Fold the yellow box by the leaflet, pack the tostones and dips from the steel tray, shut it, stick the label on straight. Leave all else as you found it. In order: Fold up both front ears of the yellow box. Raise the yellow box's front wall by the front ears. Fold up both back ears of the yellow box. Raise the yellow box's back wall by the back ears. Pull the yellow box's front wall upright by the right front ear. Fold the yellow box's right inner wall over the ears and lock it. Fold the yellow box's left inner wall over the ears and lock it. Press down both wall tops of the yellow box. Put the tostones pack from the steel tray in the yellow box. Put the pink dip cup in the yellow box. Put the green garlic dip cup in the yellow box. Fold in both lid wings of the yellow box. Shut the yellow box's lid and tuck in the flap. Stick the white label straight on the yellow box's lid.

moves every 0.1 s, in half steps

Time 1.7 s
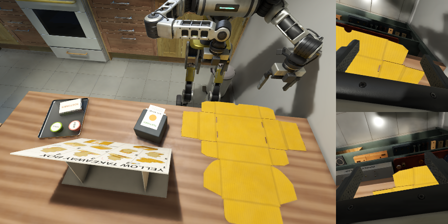C558 R556638394500600500600500493110e488591418 L627638370500600500600500493110e674612416

hold
B500500497
B500500488
B500500476
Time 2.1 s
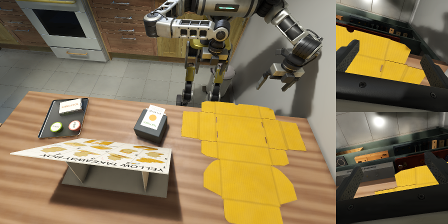C558 R554638395500600500600500491110e487591419 L624638369500600500600500491110e673612415

L497500500 B500500465
R497500500 B500500454
B500500444
L499500499 B500500436
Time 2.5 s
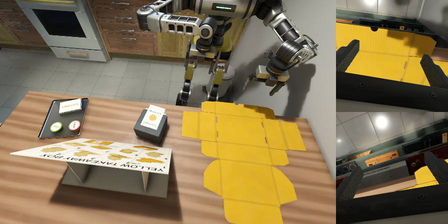C558 R540638400500600500597500476110e478591432 L605638364500600500597500476110e661612403

R499500501 B500500430
B500500426
B500500423
B500500422
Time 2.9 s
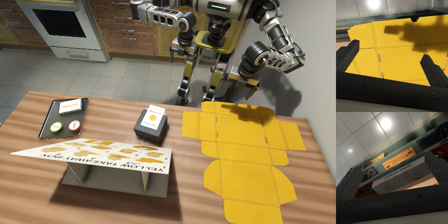C558 R520638411500600500589500455110e468591456 L575638361500600500589500455110e640612388

L499500501 B500500422
B500500425
B500500430
B500500437
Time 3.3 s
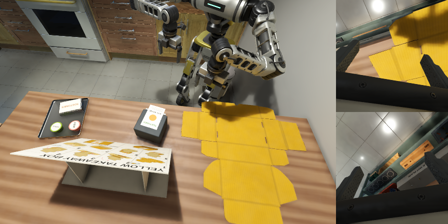C558 R503638426500600500577500437110e462591482 L547638365500600500577500437110e614612377

L501500499 B500500445
B500500454
R501500499 B500500464
B500500476
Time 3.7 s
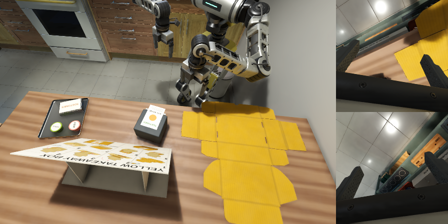C558 R496638437500600500569500427110e462591499 L531638371500600500569500427110e598612373

L503500500 B500500488
R501500499 L504500498 B503500497
B512500500
B525500500
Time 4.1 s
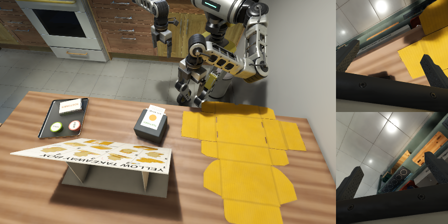C558 R493637436500600500568500426110e461591500 L528637369500600500568500426110e594612371

B538500498
B548500498
B556500498
B561500497
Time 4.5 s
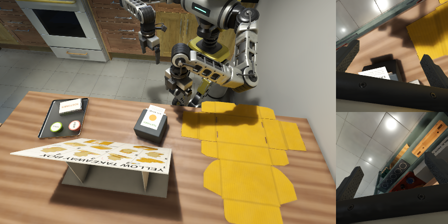C558 R477638421500600500567500426110e447591487 L511638355500600500567500426110e579612358

B564500497
B565500497
B563500498
B558499498
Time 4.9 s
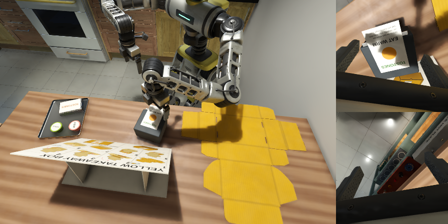C558 R456638403500600500567500425110e426591470 L489638336500600500567500425110e558612339

B550499498
B541500498
L501498501 B531500499
B519500499
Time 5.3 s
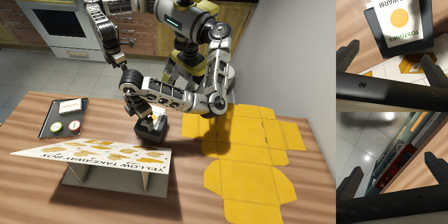C558 R443638393500600500566500425110e412591458 L476638325500600500566500425110e543612327

B507500499
hold
hold
hold
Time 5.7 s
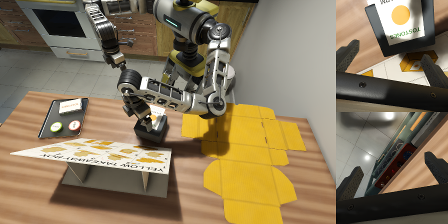C558 R443638393500600500566500425110e411591457 L476638326500600500566500425110e541612326

hold
hold
hold
B500500502
B500500509
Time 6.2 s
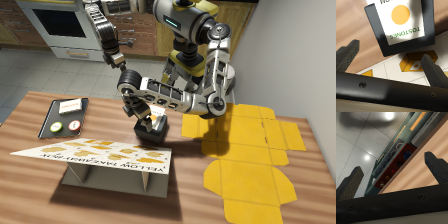C558 R443638392500600500566500425110e411591457 L476638325500600500567500425110e542612326

B500500518
B500500527
R501500499 L501500499 B500500535
B500500544
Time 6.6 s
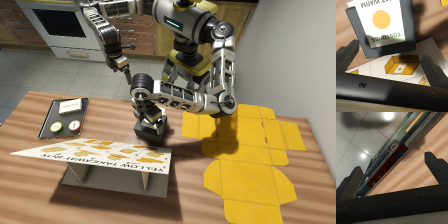C558 R448638385500600500573500431110e410591448 L487638321500600500573500432110e551612327

R501500499 B500500551
B500500558
B501500564
L503500500 B501500569
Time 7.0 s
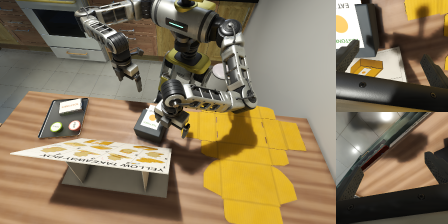C558 R460638371500600500584500446110e412591428 L510638316500600500584500446110e571612333

B500500574
B500500578
B500500580
R501500499 B501500581
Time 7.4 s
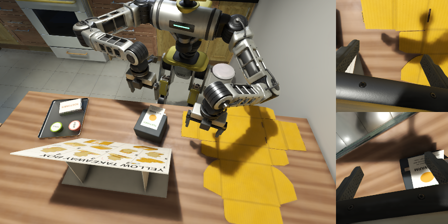C558 R479638357500600500594500467110e419591401 L541638315500600500594500467110e596612345

B501500582
B500500582
B500500581
B500500579
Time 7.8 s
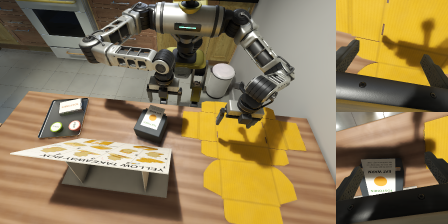C558 R503638348500600500600500491110e433591376 L573638322500600500600500491110e618612365

B501500575
B501500571
B500500566
B500500560
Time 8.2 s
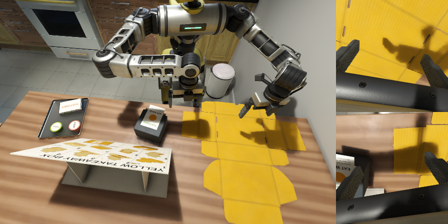C558 R524638345500600500599500512110e451591357 L598638334500600500599500512110e633612386

R499500501 B500500553
L499500499 B500500546
B500500538
B500500529
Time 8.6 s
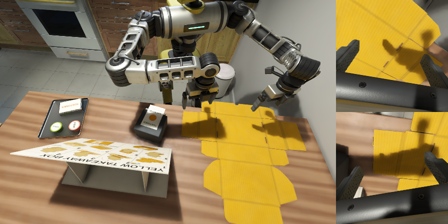C558 R537638345500600500597500525110e464591347 L611638344500600500597500525110e641612401

R499500499 L499500499 B500500520
B500500512
R497500500 L499500499
L499500499
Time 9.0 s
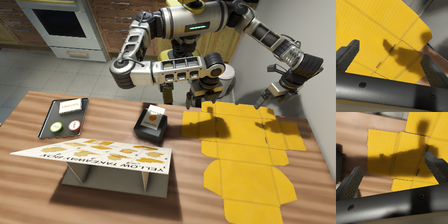C558 R539638345500600500596500528110e468591344 L614638346500600500596500528110e642612406

hold
hold
hold
R500504500 L500504500
R500514500e500514500 L500514500e500514500
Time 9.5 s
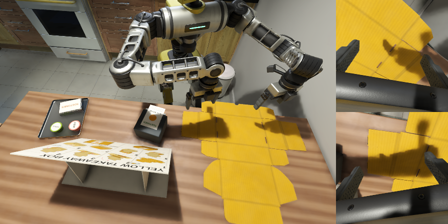C558 R539638345500600500596500527110e468591344 L614638346500600500596500528110e642612406

R500532500e500532500 L500532500e500532500
R500544500e500544500 L500546500e500544500
R500548500e500546500 L500548500e500546500
R500542500e500544500 L500542500e500544500
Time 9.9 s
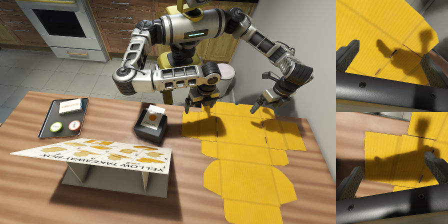C558 R539648345500600500596500528110e468600344 L614648346500600500596500528110e642620406

R500530500e500534500 L500530500e499534499
L500512500
hold
hold
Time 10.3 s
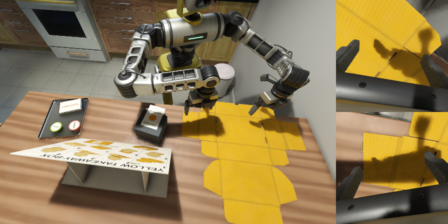C558 R539650345500600500596500527110e468604344 L614650346500600500596500528110e642625406

hold
hold
R504498507500536500493 L517498436471502486494e508472497
R510496513500572500487 L535494373441506472488e511460497
R513494515500586500500 L546484348430516463500e500474489
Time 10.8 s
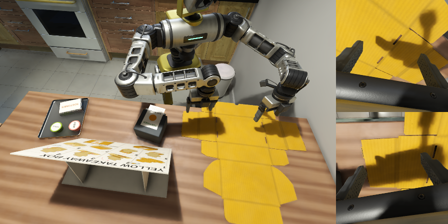C558 R540650347500600500600500502097e469604344 L618650333510597480596496526098e643620405

R512494517500586500493 L545474349431524456493e494494492
R512496517500586500500 L538464359434534451500e494502494
R512496517500586500494 L526458375438544443494
R512494517500586500500 L512456398446552440500
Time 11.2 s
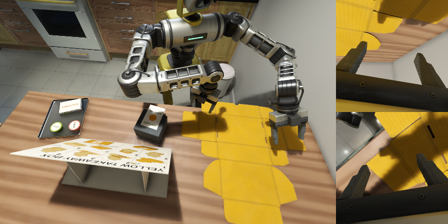C558 R543649350500600500581500442084e472602344 L626643303529569434595470510085e642620403

R512496517500586500493 L494456420453556439495
R512496514500588500500 L480458442459560439500
R512498514500588500494 L465464461466564437494
R510500515500586500500 L454472481472566437500
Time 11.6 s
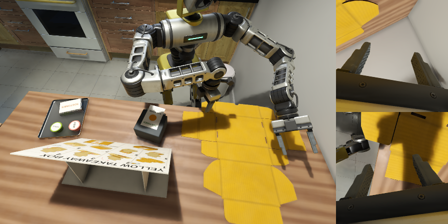C558 R545648353500600500530500405071e474601344 L622635290516535408571431487074e644621406

R510502515500586500493 L446482498479568438494
R512504514501586499500e507492501 L442492514484570438500e525454524
R512506514501584496493 L444500524489568439495e523430519
R509506511501578496500 L453508535492562445500
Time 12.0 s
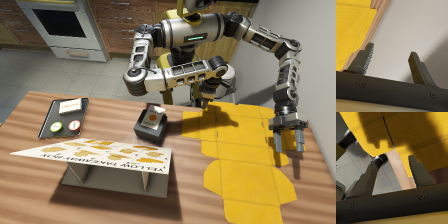C558 R548649357501600500468501405057e476600344 L610633292480523405521406472063e648612411

R507506510504572496500 L463514539496556449500
R507508510504570496493 L473520543500554450494
R507510510503572497500 L484528551504556446500e483396495
R509512508503574497493 L493538562509558442495e477408498
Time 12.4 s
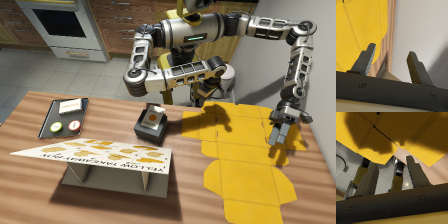C558 R549651359504600501424504435050e476601344 L604637302454535419473407475057e648591411

R510514510503580497500 L512546575514558439500e477420503
R509514511504584496493 L529548586518560435494e482436507
R509514511503586494500 L552550596525558433500e488452513
R509514508501578496500 L570550603532556431495e496468518
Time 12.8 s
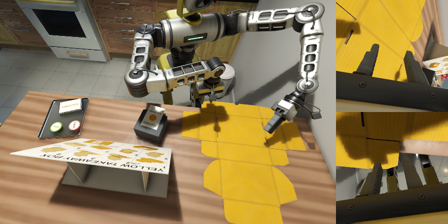C558 R551653361508600500401508491036e477602344 L610646320449568448426434488046e644577413

R506508506501548499500 L587542608538552431500e503482520
R501502501 L603534612541546434495e506488520
L610524614548540438500e505492518
L600514604547532445500e503496508
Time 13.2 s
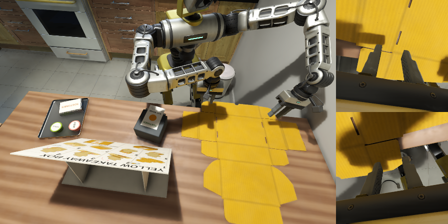C558 R552655362509600499401509512036e478602344 L631654344478597487403478505036e645574418

L561506561529518467500
L519504521
hold
hold
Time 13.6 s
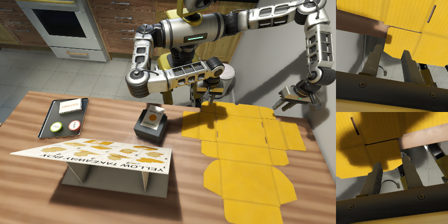C558 R552655362509600499401509512036e478602344 L639654352492600501401492511036e645574419

hold
L499500499
L499502499
L497502497
hold
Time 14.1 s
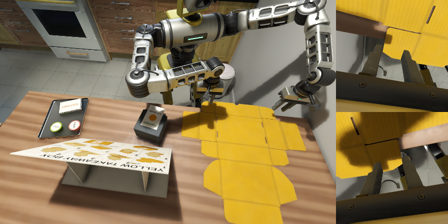C558 R552655362508600499401509511036e478602344 L638655351492600501401491511036e645574418

hold
hold
R497536494 L497538497e511532494
R496568490 L496570493e518558487
R498564490 L500564494e515552490
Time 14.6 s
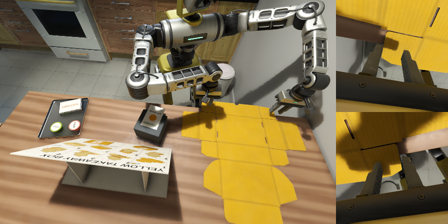C558 R551662361508600499401508511036e477606344 L638662351491600501401491511036e647580417

R498536496 L500534497e510530496
R499516501 L499514501
hold
hold
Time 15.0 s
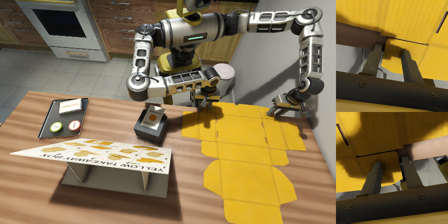C558 R551666360509600498401509511036e477608344 L638666350492600501401492511036e648584416

R508504500 L490506502
R516502498501500499497 L484502502502500504497e503508503
R516488498500500486497 L484490502503500514497e510520510
R510472498498500473500 L490474502503500525500e514526514
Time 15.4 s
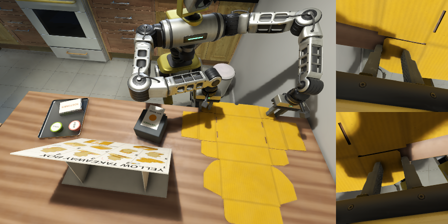C558 R552666360510599499401510511035e477608344 L637666350489599501401489511035e649586417

R511458500496500466500 L484460502502502532500e514526514
R517452500495500465500 L480454503504502534500e512526511
R524452498496498463500 L475454503505500535500
R531454496496498463500 L469458504505500535500
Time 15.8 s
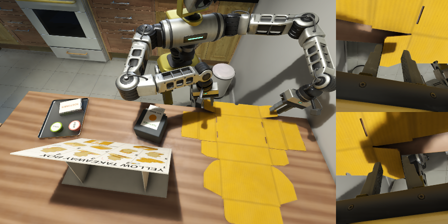C558 R554656360533594496406533511035e466608344 L635656351468595503406467510035e652590419

R540462496496500469500 L460464504504502534500
R547472495498500473500 L453474505503502528500
R559492493500500483500 L441494507503502517500
R571514493500500492500 L429516507
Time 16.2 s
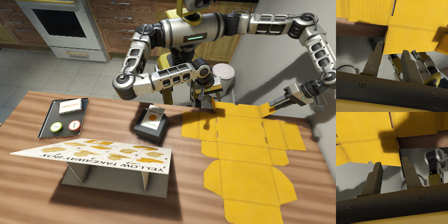C558 R562648359549587494414549510034e466608344 L627648352452588504413452510034e652591420

R575536491 L424536507503502506500
R572556491 L431556506
R558574492 L446572504
R549538495e540514502 L453540502
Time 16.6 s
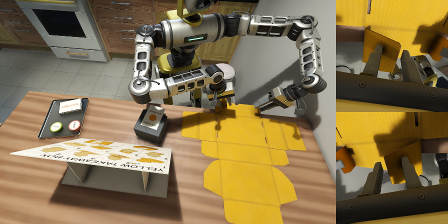C558 R577656357549587495414549510034e479613344 L613656353451587507414450510034e652593419

R530528501 L463528506
R523528497 L476530502
R513520495 L489520500
R503504500499500501500 L497504500499498499500
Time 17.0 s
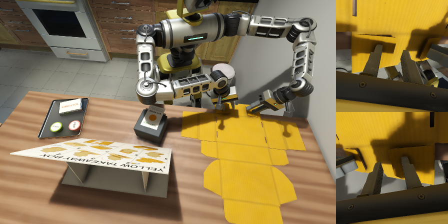C558 R582661357550587494414550510034e484615344 L607661353450587506414450510034e652594418

R490492504492504509500 L509492503490496493500
R482486507485508519500 L520486505481492485500e512478539
R478482512481510523500 L526482505477490481500
R476482510482510524500 L526482505477490481500
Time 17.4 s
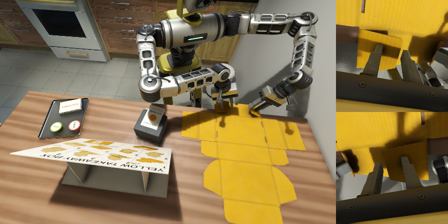C558 R578658358539591484409541510034e488609344 L611658354459591493409460511034e654591425

R476488508482508524500 L526488502476492482500
R478494506481508526500 L524494501477494481500
R477502503481506526500 L524502498478494479500e512516537
R476508502484504526500 L525508497477496478500e511518532
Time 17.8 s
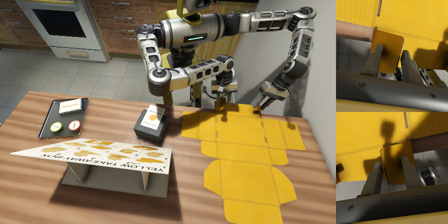C558 R573657359521593469404525510034e497602346 L616657354473593475404476511034e656591434

R475514501484502526500 L524514495477496478500
R476516499482502527500 L522516494477496478500
R476516499482504527500 L525518494477498478500e506522522
R477514500484504526500 L524516495478498479500e505526518
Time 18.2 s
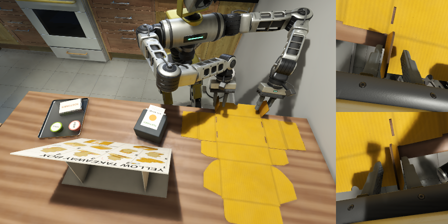C558 R568660359501590457401506510034e505599349 L621660353489590459401494512034e658594439

R486510500490502516500 L514508497487498488500
hold
L501500499
R500500500500500500466 L501502499500500500466
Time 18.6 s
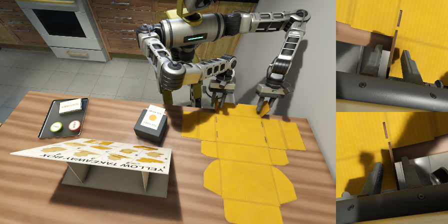C558 R566661359495588453401500511034e508599350 L623661353495588453401500511034e658596441

hold
hold
hold
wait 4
L501500501
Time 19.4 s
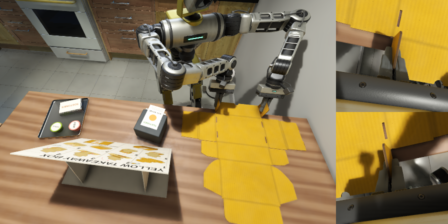C558 R566661359495588453401500511002e508599350 L623661353495588453401500511002e658596441

hold
hold
hold
R490498496514496500500 L492496503513496498500
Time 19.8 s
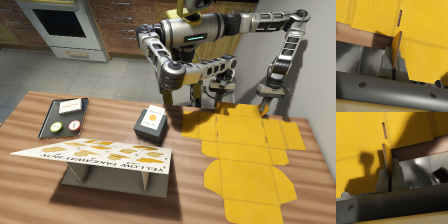C558 R566661359495589454401500511002e508599350 L623661353495589454401500511002e658596441

R481494491528492497500 L483494506528492497500
R474492486534490496500 L478492506534490496500
R476494488535490498500 L478492509534490499500
R477494489534490499500 L479494508534490499500
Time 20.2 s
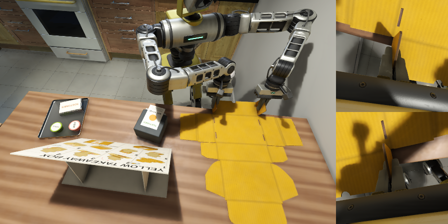C558 R561659357500597477400500503002e495601346 L619659355499597477400499503002e655591430

R479496488534490499500 L479494505534492499500
R480496486535490501500 L479494505534490499500e472474443
R480496486534490502500 L479496508534490499500
R480496486534490502500 L479496505534490502500
